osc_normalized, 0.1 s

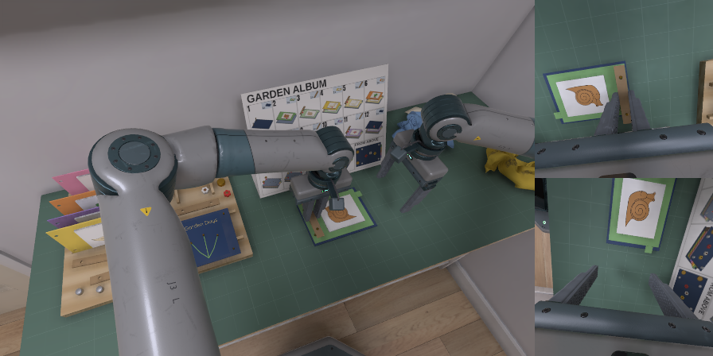R 510 -281 883, 0 0 -100, 100 0 0, 104. L 526 -54 853, -1 0 -100, 0 100 0, 19. Base. Camera 232 176 1522, 54 -19 -82, -32 -95 1

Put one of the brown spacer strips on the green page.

[0.000, 0.000, 0.000, 0.000, 0.000, 0.000, -0.62, 0.000, 0.001, -0.013, 0.000, 0.000, 0.000, 1.00, 0.000, 0.000, 0.000]
